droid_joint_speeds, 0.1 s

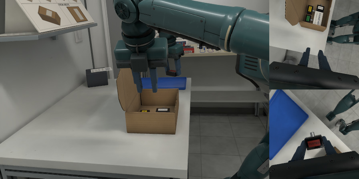R joints 108 36 -97 108 -73 101 15, 395 -156 113, -11 -18 -98, -83 55 -1, 49. L joints 132 70 -113 97 -55 94 -60, 414 328 202, 0 -38 -92, -100 -2 0, 26. Torso joints 382. Base. Camera 298 901 387, 24 -92 -31, -97 -23 -8

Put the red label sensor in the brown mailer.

[-0.09, -0.66, 0.11, -0.38, -0.02, -0.04, -0.15, 0.64, 0.00, 0.00, 0.00, 0.01, 0.00, 0.00, 0.01, 0.76, 0.000, 0.000, 0.000, 0.00]
